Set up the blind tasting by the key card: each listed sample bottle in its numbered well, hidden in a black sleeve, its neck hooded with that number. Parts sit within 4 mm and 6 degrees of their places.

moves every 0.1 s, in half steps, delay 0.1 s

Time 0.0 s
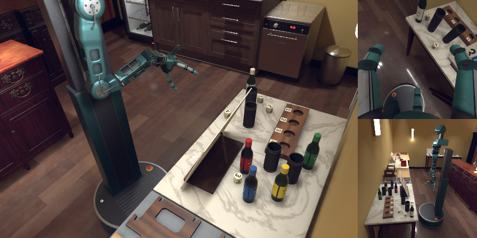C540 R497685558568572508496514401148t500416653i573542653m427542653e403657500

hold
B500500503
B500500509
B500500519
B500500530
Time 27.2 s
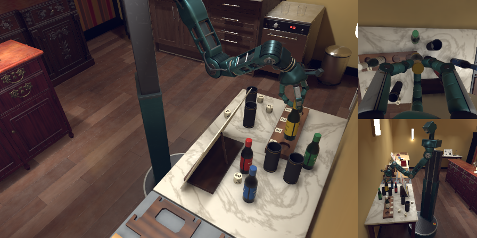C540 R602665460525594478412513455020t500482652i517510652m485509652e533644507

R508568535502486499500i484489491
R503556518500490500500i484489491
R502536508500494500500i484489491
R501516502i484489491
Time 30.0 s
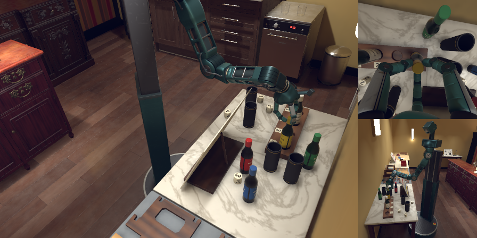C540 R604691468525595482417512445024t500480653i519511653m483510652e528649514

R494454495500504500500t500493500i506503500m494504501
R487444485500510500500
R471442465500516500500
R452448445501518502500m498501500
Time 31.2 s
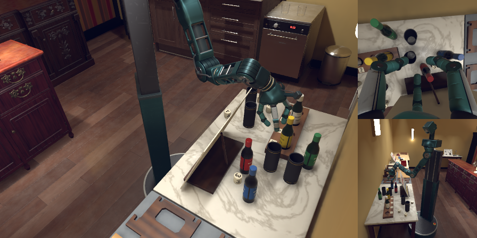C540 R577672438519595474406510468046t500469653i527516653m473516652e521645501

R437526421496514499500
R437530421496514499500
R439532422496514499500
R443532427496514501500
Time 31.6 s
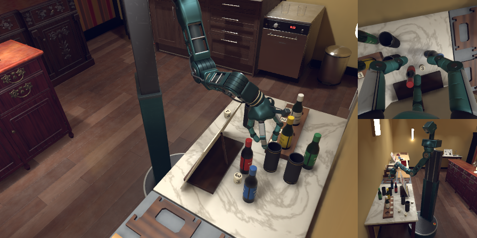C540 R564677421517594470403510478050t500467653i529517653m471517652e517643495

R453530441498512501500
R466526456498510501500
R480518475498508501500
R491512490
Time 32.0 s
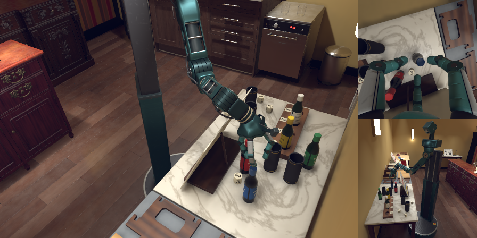C540 R554683408514594467401510486050t500467653i529517653m471517652e513639488

hold
R500500500
hold
hold
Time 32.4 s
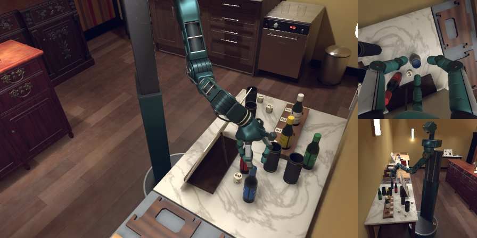C540 R553685407513593467401509488050t500467653i529517653m471517652e513639488

R502512499
R502526499t500503500i497498500m502499500
R502534501t500505500i495497500m504497500
R501536502t500505500
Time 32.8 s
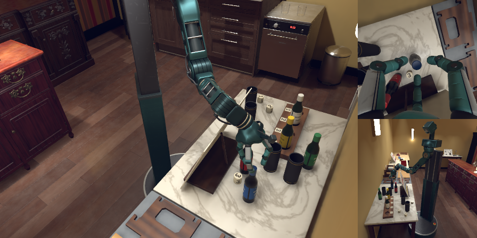C540 R553688407513593467401509488048t500468653i528516653m472516652e513639488

R501532502t500501499i498499499m501499499
R500526500t500505499i493496498m506497498
R500516500t500501500i499499500m502499500
Rt500503500i496498499m503498500
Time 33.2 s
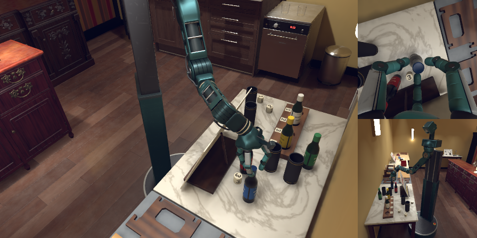C540 R553695407513593467401509488037t500473652i522513652m476514651e513639488

Rt500499501i502501501m499500501
Rt500502501i499499501m501500501
Rt500504501i497498501m503498501
Rt500505500m504498500
Rt500506500i495497500m505497500
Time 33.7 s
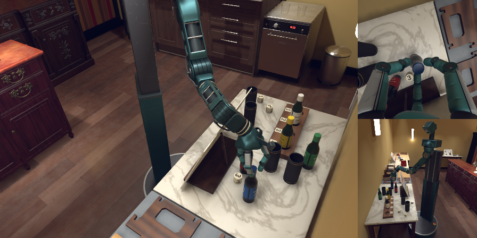C540 R553695407513593467401509488032t500476653i520512653m478512653e513639488

Rt500506500i495497500m505497500
Rt500506500i495497500m505497500
Rt500502499i498499499m501499499
Rt500506497i492495495m507496496
Rt500510495i486492492m513493493
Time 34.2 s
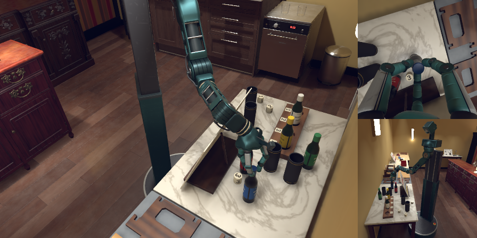C540 R553695407513593467401509488023t500481654i518510654m482510653e513639488

Rt500514493i482490490m517490491
hold
Rt500511495i485492492m513492493
Rt500509496i488493494m511494495
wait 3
R500482500
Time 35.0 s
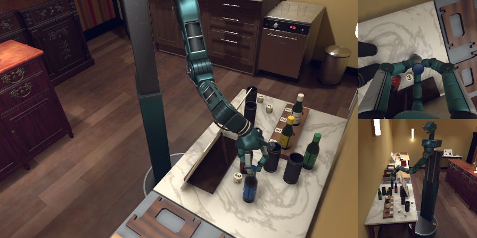C540 R553695407513593467401509488021t500482652i517510653m483510652e513639488

R501464502
R507440510498494499500i487492494m512493494
R518424524500490500500
R530414539500488500500t500511495i485492492m514492493
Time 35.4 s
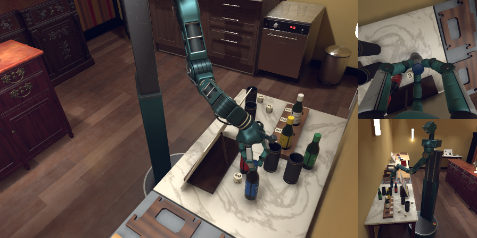C540 R554686408514593467402510485021t500482652i516509653m483510652e513639489

R539412553500486500500t500512494i484491491m515491492
R546418563502484499500t500513494i483490490m516491491
R549420567502484501500
R550426571502484501500
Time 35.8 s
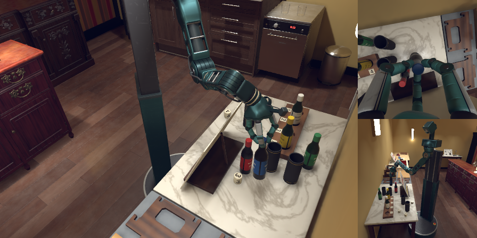C540 R563669419517593469404510475020t500483652i516509652m483510652e516641491

R550432577502484501500
R547442586502484499500
R541456596502484499500
R535476604502482501500
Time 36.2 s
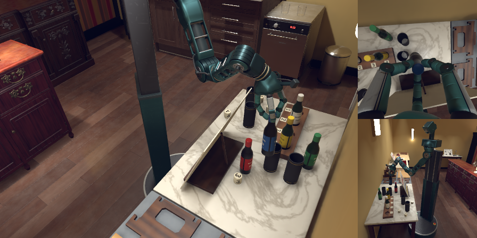C540 R573656436520594471407509464020t500483652i516509652m483510652e521641494

R535492609502482501500
R535504609502482501500
R538510607502482501500
R544514604502480501500
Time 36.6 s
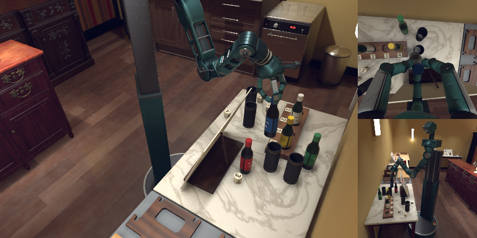C540 R580655458523594475412508453020t500483652i516509652m483510652e524646504

R549516600502480499500
R559524591502480499500
R568534580502478501500
R577544562502478501500
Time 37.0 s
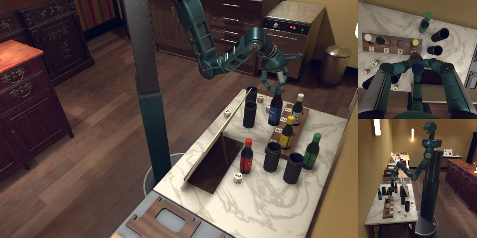C540 R592659479525594479420508441020t500483652i516509652m483510652e527649514

R582554544500478500500
R583562527499478498500
R577564512499478498500
R559558501501482498500
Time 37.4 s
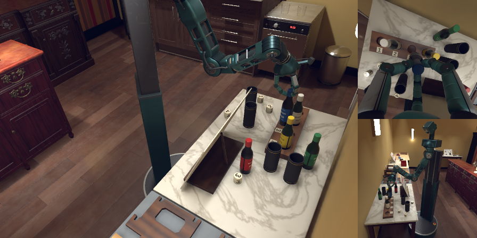C540 R609672487527595484430508429020t500483652i516509652m483510652e532649518

R541550498501486498500
R520532498499492498500
R506516498499496498500
R499504498499498498500
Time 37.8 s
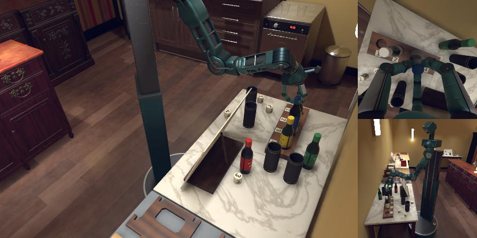C540 R617681487529595486437508423020t500483652i516509652m483510652e536647517

hold
hold
hold
R499506498502500501500
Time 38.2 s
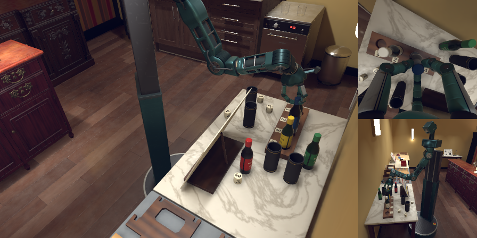C540 R617682487529595486437508423020t500483652i516509652m483510652e536647517

R501516498504500505500
R502522499
R502520499501500502500
R498522501
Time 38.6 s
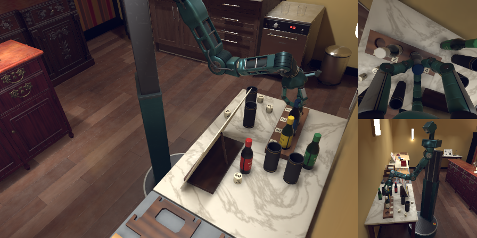C540 R617685487527596488437508423020t500483652i516509652m483510652e537646516

R498524501
R498524501
R500522500500500500500
R500512500
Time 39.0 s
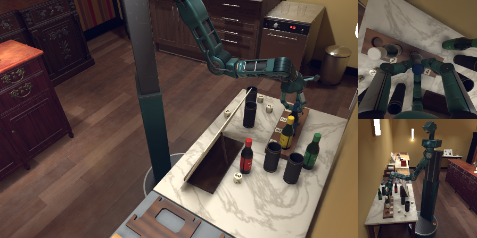C540 R617691487527596488437508423020t500483652i516509652m483510652e536646517

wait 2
Rt500510496i488493494m512493494
Rt500503498i496497498m504498498
R500496500t500499500i501500500m499500500
R500494500t500499500m499501500
R500482500t500498500i501501500m499501500
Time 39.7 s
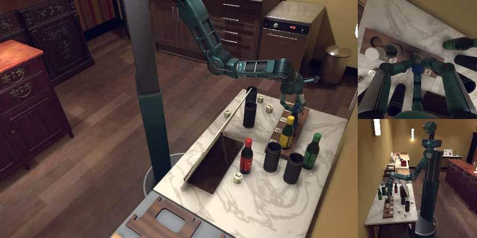C540 R617692487527596488437508423022t500481652i517510653m483510652e536647517

R500470500t500498500i502501500m498501500
R498456499500508500500t500494500i505503500m495503500
R493446496500518500500t500492500i506504500m493504500
R483440491502528501500m495503500
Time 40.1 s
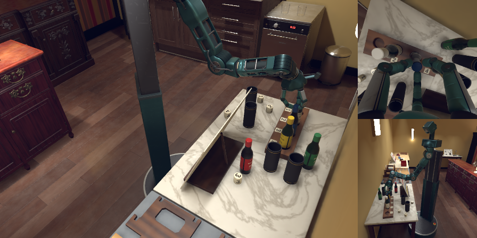C540 R617686487527596488435508424028t500478653i519511653m480512653e537646516

R471436481502534499500m498501500
R460440470500538500500
R450448465500538500500
R446456460500540500500
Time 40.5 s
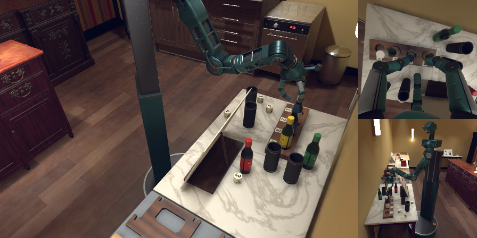C540 R611673483524596483420509441040t500472653i524514653m475514653e535647517

R443462456501540502500t500499500i501501500m499500500
R441470455499540502500
R440474453499538502500t500498500i502501500m498501500
R438482454499538502500
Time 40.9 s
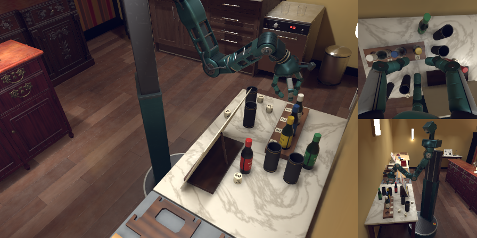C540 R599665474517596477406509466041t500471653i525514653m475514653e531649516

R438488454498540501500t500498500i502501500m498501500
R438496454500540500500t500498500i502501500m498501500
R438504452501540502500
R439512451499540502500t500498500i502501500m498501500
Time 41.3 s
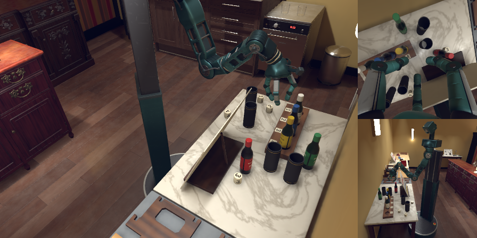C540 R586662464510596473401509494046t500469653i527515653m473515653e526650515

R441520455499538502500
R443530456499538502500
R446538458498540501500
R448544459498540501500
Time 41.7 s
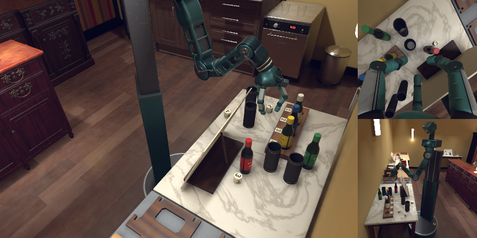C540 R573666454501596471403507522049t500467653i528516653m472516653e522651515

R451550462500538500500
R454552466500538500500
R459552468498536501500
R467546474498530501500
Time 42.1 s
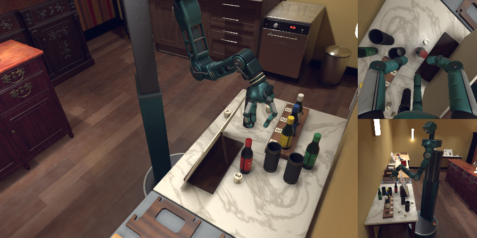C540 R562676446493596473413507549050t500467653i529516653m471517653e517653518

R476538482498524501500
R487524491498514501500
R497512497500506500500
R500506500500502500500
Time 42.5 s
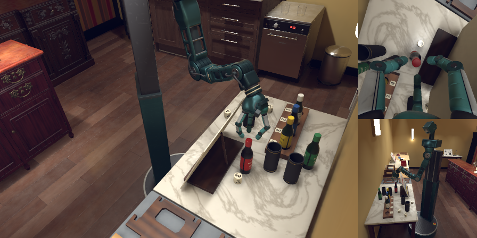C540 R557684442488596474423508563050t500467653i529516653m471517653e515654519

hold
R500500500
hold
R500500500
R500512500
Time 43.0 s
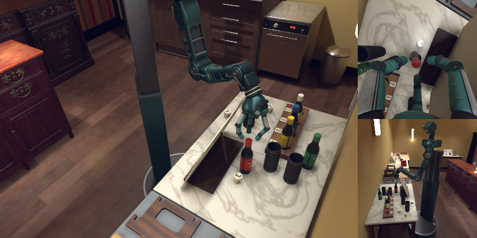C540 R557685442487596474424508564050t500467653i529516653m471517653e515654519

R500524500t500503500i497498500m503498500
R500532500t500506500i495497500m505497500
R500536500t500503500i498499500m502499500
R500534500t500505499i494496498m506497498
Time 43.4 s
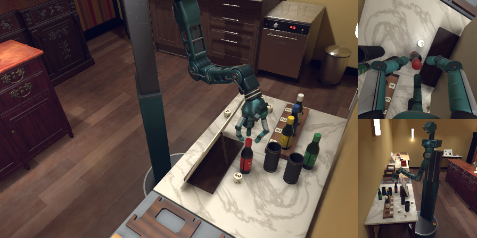C540 R557689442487596474424507564045t500470653i526515653m473515653e515654520

R500526500t500501500i499499500m502499500
R500514500t500501500
hold
hold
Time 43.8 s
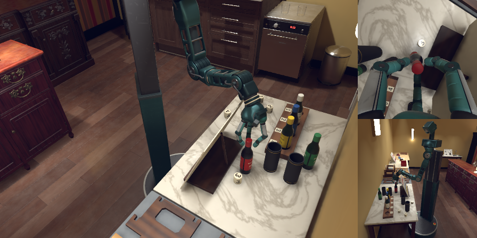C540 R557695442487596474424507564038t500473652i523514652m477513652e514655521

Rt500503500i497498500m502499500
Rt500505500i495497500m505497500
Rt500505500
Rt500505500i495497500m505497500
Rt500505500i495497500m505497500
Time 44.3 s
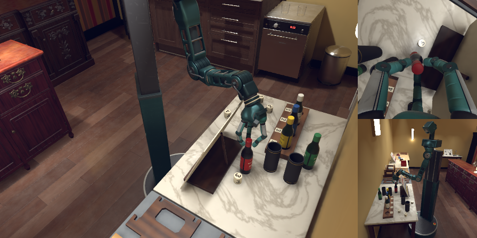C540 R557695442487596474424508564030t500477653i520512653m480512653e514655521

Rt500505500i495497500m505497500
Rt500505500i495497500m501500500
Rt500503498i495497497m505497497
Rt500508496i489494494m512493494
